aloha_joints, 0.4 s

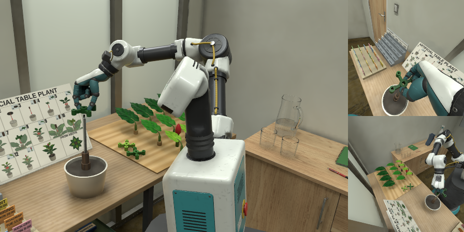R joints 0 134 98 -18 41 168, 508 -259 326, -5 36 -93, 99 15 0, 10, tips 15 29 124, 17 63 125, 7 45 63, -10 43 56, -22 41 51. Torso joints 221. Base. Camera -118 768 823, 27 -88 -40, -95 -31 6
[0.001, 2.347, 1.709, -0.310, 0.720, 2.932, 0.10, 0.015, 0.029, 0.124, 0.017, 0.063, 0.125, 0.007, 0.045, 0.063, -0.010, 0.043, 0.056, -0.022, 0.041, 0.051, 0.221, 0.000, 0.000, 0.000]

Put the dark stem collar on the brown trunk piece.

[-0.006, 2.339, 1.718, -0.320, 0.706, 2.938, 0.00, 0.019, 0.051, 0.117, 0.019, 0.041, 0.117, 0.007, 0.045, 0.063, -0.010, 0.043, 0.056, -0.021, 0.041, 0.051, 0.221, 0.000, 0.000, 0.000]
